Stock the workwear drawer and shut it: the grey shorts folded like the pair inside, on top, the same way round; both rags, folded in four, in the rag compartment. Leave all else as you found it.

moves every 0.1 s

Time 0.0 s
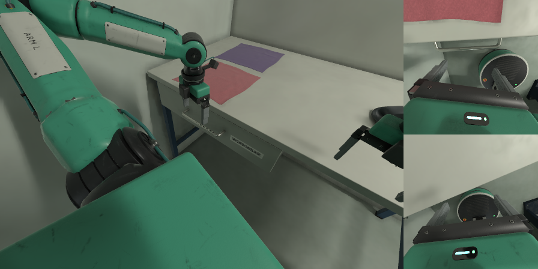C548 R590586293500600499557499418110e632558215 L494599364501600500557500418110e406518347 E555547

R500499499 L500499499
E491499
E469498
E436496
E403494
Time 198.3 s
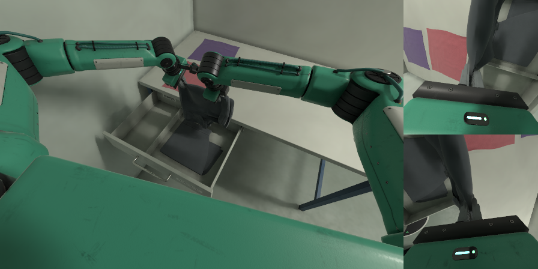C558 R518630372522591536546458578008e590567313 L480630395521591536454542422008e387560332 E514557

R502526500 L502526500
R501524499 L501524499
R500521498 L500520497
R499519496 L498518496e503507501
R498516494 L498516494e501505500
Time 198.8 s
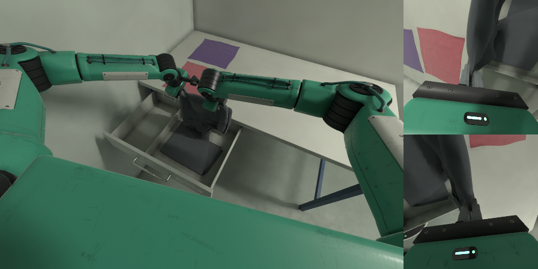C558 R518643372522591536546458578008e589575312 L480643394521591536454542422008e389565333 E514557

R498516492 L498515493
R497515492 L497515492
R497514491e497507499 L496514491
R496514490e497506499 L495514490
R496514490 L496513490
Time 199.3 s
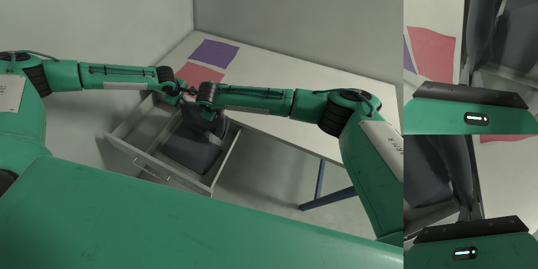C558 R516652368522591537546458578008e587579311 L478652390521591537454542422008e388569331 E514557

R495513490 L496513489
R495513489 L495513488
R495513487 L495513488
R494513486 L494513487
R493512486 L493512486
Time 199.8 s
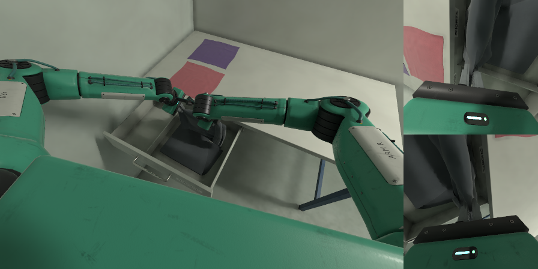C558 R513660362522591537546458578008e585585310 L474660385521591537454542422008e385573329 E514557

R493512486 L493511485
R493511485 L493511484
R493510485 L493510484
R496506489 L495506490
L499501496
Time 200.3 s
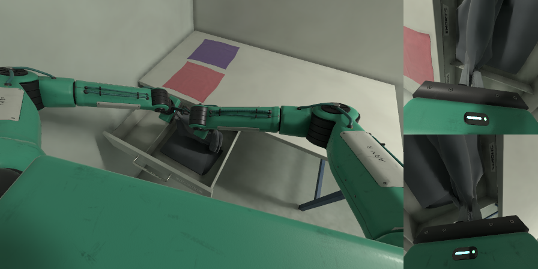C558 R510665356522591537546457578008e583589310 L471665379521591537454542422008e382576326 E514557

hold
hold
hold
hold
R501498499 L502498498
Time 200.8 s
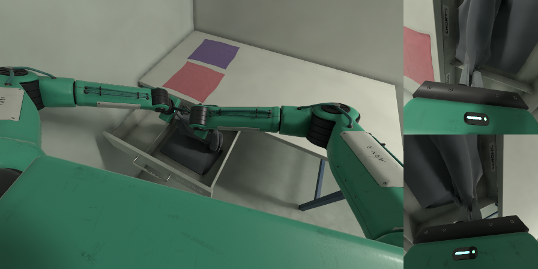C558 R510665356522591537546458578008e583589310 L471665378521591537454542422008e382576326 E514557

hold
hold
hold
hold
hold
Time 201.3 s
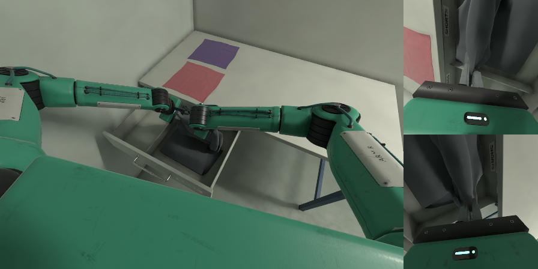C558 R510665356522591536546458578008e584589309 L472665378521591537454542422008e382576326 E514557

hold
hold
hold
hold
hold
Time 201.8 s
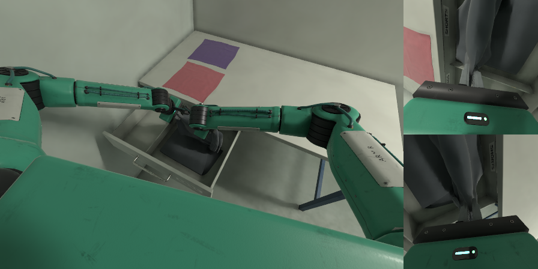C558 R510665356522591536546458578008e584589309 L472665378521591537454542422008e382576326 E514557

hold
hold
hold
hold
hold
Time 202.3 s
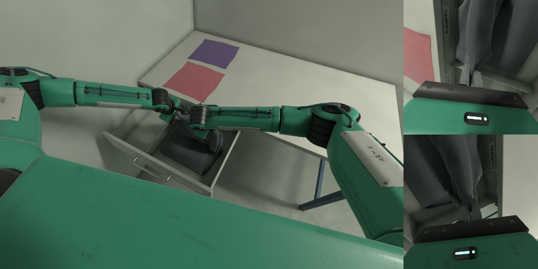C558 R510665356522591536546458578008e584589309 L472665378521591537454542422008e382576326 E514557

hold
hold
hold
hold
hold
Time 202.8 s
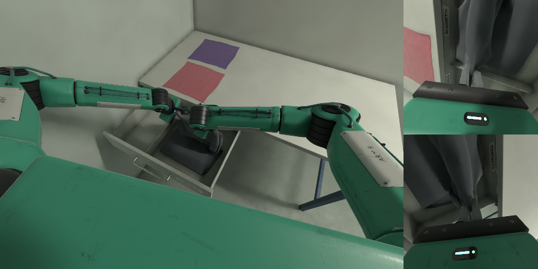C558 R510665356522591536546458578008e584589309 L472665378521591537454542422008e382576326 E514557

hold
hold
hold
hold
hold
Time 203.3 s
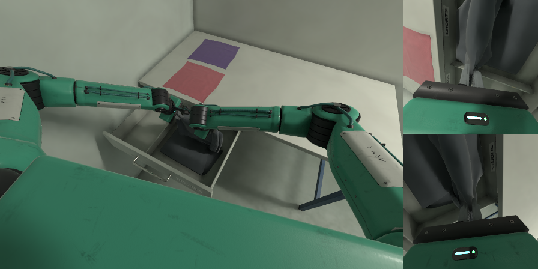C558 R510665356522591536546458578008e584589309 L472665378521591537454542422008e382576326 E514557

hold
hold
R507497509 L506497510
R512496520e503493502 L511496520
R514497523e503493502 L513496523e518497513
R512498519e501496501 L511497519
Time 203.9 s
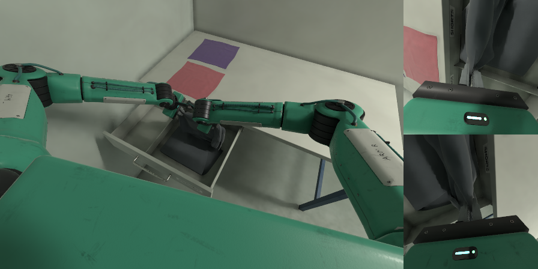C558 R513664363522591536546458578008e585587310 L475664385521591536454542422008e387575330 E514557

R508497512 L507497513
R505498507 L505498507
R503501503 L502500502
R501504499 L501503500
R500507497 L500507498
